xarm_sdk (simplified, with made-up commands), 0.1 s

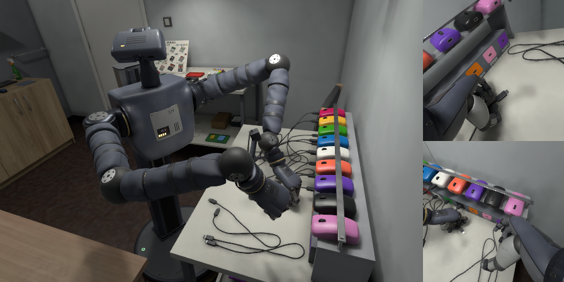R 624 1 162, -42 24 -87, 81 53 -25, 50, tips 15 2 124, 15 91 125, 6 43 74, -10 40 66, -21 39 59. L 559 170 -1, 4 -14 -99, -100 -2 -3, 8, tips 17 -30 107, 18 -64 108, 6 -43 74, -10 -40 66, -21 -39 59. Base. Camera 947 -409 672, -69 51 -51, 63 77 -8
right.set_servo_cartesian([623.7, 1.1, 162.0, -164.2, -24.9, 116.1])
right.set_gripper_position(441)
right.move_thumb(15.2, 2.3, 124.4)
right.move_index(15.4, 90.8, 125.1)
right.move_middle(6.0, 43.4, 74.4)
right.move_ring(-10.1, 40.3, 66.2)
right.move_little(-21.0, 38.8, 59.3)
left.set_servo_cartesian([559.5, 170.3, -0.8, -178.0, -8.2, -89.4])
left.set_gripper_position(75)
left.move_thumb(17.4, -30.2, 106.8)
left.move_index(17.5, -64.2, 107.9)
left.move_middle(6.4, -43.1, 73.8)
left.move_ring(-9.9, -40.5, 66.2)
left.move_little(-21.2, -38.7, 59.3)
base.move(0.0, 0.0, 0.0)

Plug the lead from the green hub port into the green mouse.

right.set_servo_cartesian([623.8, 1.0, 161.8, -164.2, -24.9, 116.1])
right.set_gripper_position(442)
right.move_thumb(15.0, 2.6, 124.5)
right.move_index(15.5, 90.4, 125.1)
right.move_middle(6.0, 43.4, 74.5)
right.move_ring(-10.2, 40.4, 66.8)
right.move_little(-20.7, 38.8, 59.4)
left.set_servo_cartesian([558.7, 170.7, -10.9, -178.0, -8.3, -89.4])
left.move_thumb(17.4, -29.6, 106.8)
left.move_index(17.5, -63.8, 107.8)
left.move_middle(6.4, -43.2, 73.9)
left.move_ring(-10.0, -40.5, 66.4)
left.move_little(-20.9, -38.7, 59.3)
